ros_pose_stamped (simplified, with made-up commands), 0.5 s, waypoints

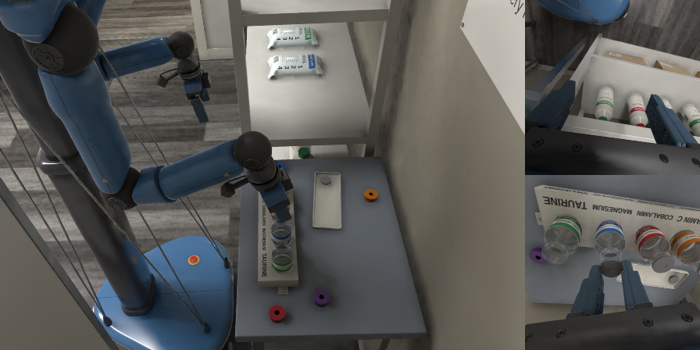R 430 -235 140, 25 7 -97, -28 96 0, 27. L 222 229 93, 15 0 -99, 0 100 0, 94. Base. Camera 390 -888 962, 0 68 -73, 100 -5 -4
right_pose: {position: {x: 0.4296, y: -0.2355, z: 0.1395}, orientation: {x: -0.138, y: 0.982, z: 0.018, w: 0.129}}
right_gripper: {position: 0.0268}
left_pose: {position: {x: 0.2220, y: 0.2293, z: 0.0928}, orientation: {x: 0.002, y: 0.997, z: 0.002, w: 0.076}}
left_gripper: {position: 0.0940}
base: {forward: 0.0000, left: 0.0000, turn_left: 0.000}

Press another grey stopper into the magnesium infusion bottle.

right_pose: {position: {x: 0.4295, y: -0.2358, z: 0.1339}, orientation: {x: -0.139, y: 0.982, z: 0.018, w: 0.128}}
right_gripper: {position: 0.0011}
left_pose: {position: {x: 0.2221, y: 0.2292, z: 0.0927}, orientation: {x: 0.002, y: 0.997, z: 0.002, w: 0.075}}
